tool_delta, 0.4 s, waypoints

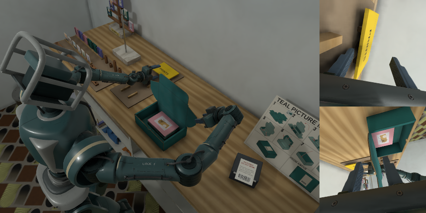R 193 868 736, -44 73 53, -78 -1 -63, 40. L -15 1031 1279, 75 22 63, 17 -98 14, 73. Base. Camera 1941, 0 73 68, 100 0 0

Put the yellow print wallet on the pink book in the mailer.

R500499500 L500505522500500500500 B500500500
